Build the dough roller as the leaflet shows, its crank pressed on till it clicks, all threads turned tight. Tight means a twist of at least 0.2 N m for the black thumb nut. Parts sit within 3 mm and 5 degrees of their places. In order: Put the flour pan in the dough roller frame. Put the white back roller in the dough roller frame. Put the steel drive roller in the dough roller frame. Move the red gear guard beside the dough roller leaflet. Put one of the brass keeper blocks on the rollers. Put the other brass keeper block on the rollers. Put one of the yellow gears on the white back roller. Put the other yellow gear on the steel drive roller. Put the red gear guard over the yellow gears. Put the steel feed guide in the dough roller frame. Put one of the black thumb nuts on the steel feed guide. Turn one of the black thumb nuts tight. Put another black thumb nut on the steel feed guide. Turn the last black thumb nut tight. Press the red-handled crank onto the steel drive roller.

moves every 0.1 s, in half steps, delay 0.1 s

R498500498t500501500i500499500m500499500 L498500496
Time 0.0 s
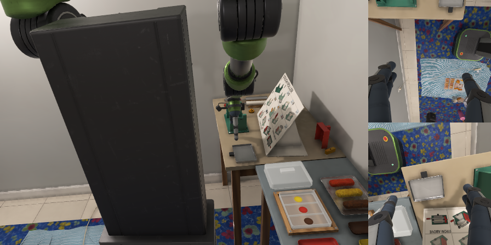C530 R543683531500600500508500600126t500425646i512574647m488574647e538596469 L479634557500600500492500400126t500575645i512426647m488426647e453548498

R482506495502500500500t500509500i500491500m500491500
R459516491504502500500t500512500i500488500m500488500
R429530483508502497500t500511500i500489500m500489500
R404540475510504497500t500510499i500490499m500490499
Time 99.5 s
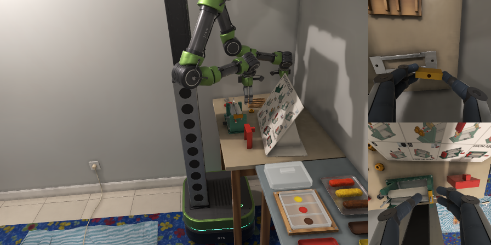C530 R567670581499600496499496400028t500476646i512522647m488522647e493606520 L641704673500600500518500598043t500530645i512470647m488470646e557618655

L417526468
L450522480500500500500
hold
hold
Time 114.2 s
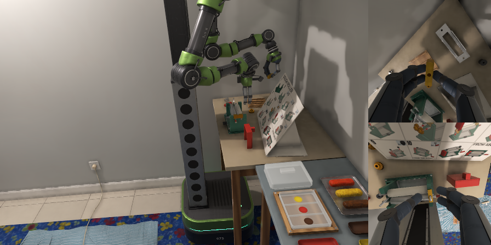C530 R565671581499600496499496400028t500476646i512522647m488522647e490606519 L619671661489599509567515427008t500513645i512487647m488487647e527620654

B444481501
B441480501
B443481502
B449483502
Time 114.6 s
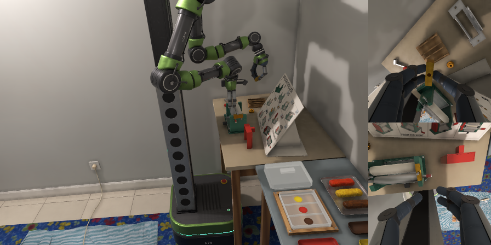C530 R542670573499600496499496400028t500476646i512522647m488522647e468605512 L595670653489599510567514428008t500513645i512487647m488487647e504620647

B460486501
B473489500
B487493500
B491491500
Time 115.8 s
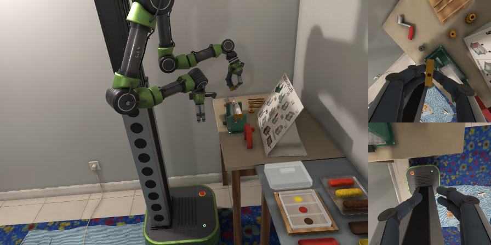C530 R502670545500600497500497400028t500476646i512522647m488522647e432606485 L555669626490599510568514428009t500513645i512487646m488487647e466620620

hold
hold
hold
hold
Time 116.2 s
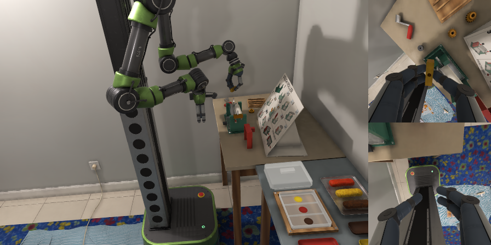C530 R504671546499600496499496400028t500476646i512522647m488522647e431606484 L557671627489599509568515428009t500513645i512487646m488487647e465620619

hold
hold
hold
hold
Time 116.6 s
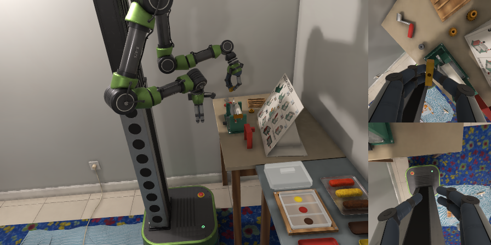C530 R503670545499600496499496400028t500476646i512522647m488522647e431606484 L555670626489599510568514428009t500513645i512487646m488487647e465620619

hold
hold
L498506494498518498500
L497514488496536498500
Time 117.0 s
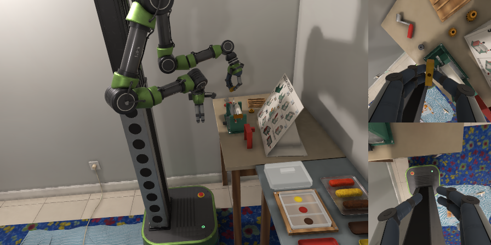C530 R503670546499600496499496400028t500476646i512522647m488522647e431606484 L556670626489599510568514428009t500513645i512487646m488487647e465620619

L497522482494560496500
L494526476492576495500
L494526474490584495500
L494526474490584495500
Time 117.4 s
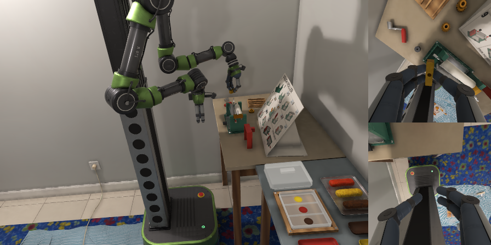C530 R503670546499600496499496400028t500476646i512522647m488522647e431606484 L555673624493599509547512412009t500513645i512487646m488487647e466620619

L496524478490572495500
L497520482492558497500
L497512488494536498500
hold
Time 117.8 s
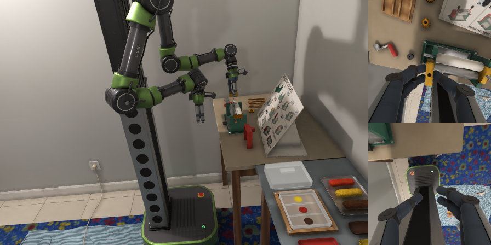C530 R503670546499600496499496400028t500476646i512522647m488522647e431606484 L555677620499600506507506400009t500513645i512487646m488487647e469620620

hold
hold
hold
hold
hold
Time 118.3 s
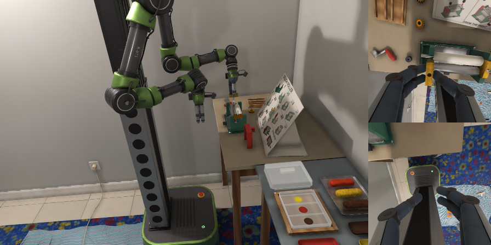C530 R503670546499600496499496400028t500476646i512522647m488522647e431606484 L555677620500600504499504400009t500513645i512487646m488487647e470620620

hold
hold
hold
hold
L498502502
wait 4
L500506500498502498500
L500512498
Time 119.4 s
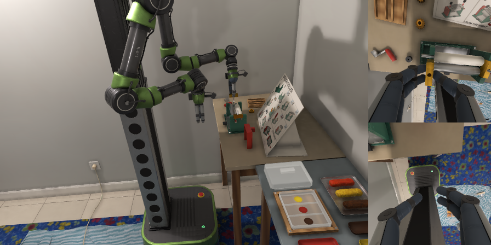C530 R503670546499600496499496400028t500476646i512522647m488522647e431606484 L555678620500600504499504400009t500513645i512487646m488487647e470620620

L500518498496502498500
L500520498
L498520500
L498518500
